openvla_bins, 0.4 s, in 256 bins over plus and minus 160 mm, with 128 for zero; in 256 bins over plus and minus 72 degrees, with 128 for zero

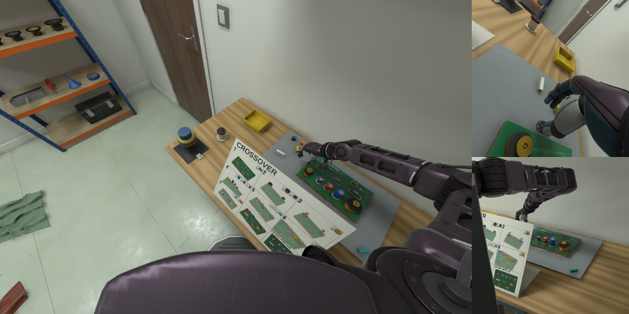R 305 9 701, 1 54 84, -52 -72 46, 30, tips 13 18 104, 19 60 105, 5 60 105, -9 34 55, -19 34 49. Base. Camera 695, 0 -54 -84

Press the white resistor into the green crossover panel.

108 109 141 128 151 164 93 128 128 128 128 128 128 128 128 128 128 128 128 128 128 128 128 128 128
